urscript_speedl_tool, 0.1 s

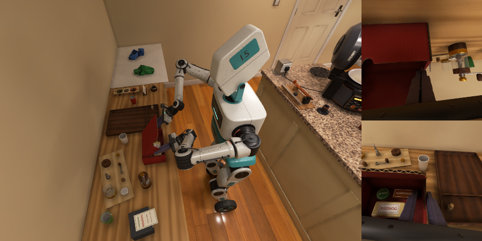R -227 949 828, -72 68 -10, -8 6 100, 24. L -193 978 628, -89 41 -20, 25 6 -97, 2. Base. Camera 1090, -2 73 68, 100 3 0

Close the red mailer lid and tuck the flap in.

speedl(in_tool([0.002, 0.002, -0.088, 0.00, 0.00, 0.00]), a=5) # right
rq_move(207) # right
speedl(in_tool([0.000, 0.000, 0.000, 0.02, 0.00, -0.02]), a=5) # left
rq_move(255) # left
set_base([0.000, 0.000, 0.00])
